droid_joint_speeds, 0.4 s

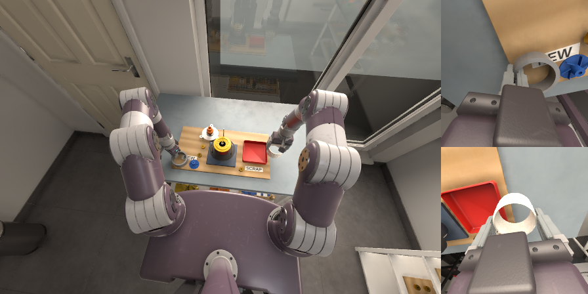R joints 7 48 29 79 0 24 -7, 483 -240 104, 0 0 -100, -1 -100 0, 84. L joints 22 57 28 86 3 8 -54, 407 326 31, 1 0 -100, -50 -87 0, 9. Torso joints 849. Base. Head 7 60. Camera 10 9 888, 49 6 -87, 12 -99 0

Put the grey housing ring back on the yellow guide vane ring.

[0.00, 0.00, 0.00, 0.00, 0.00, 0.00, 0.00, 0.21, -0.01, -0.06, 0.00, 0.05, -0.01, 0.01, 0.01, 1.00, 0.000, 0.000, 0.000, 0.000, 0.00, 0.00]
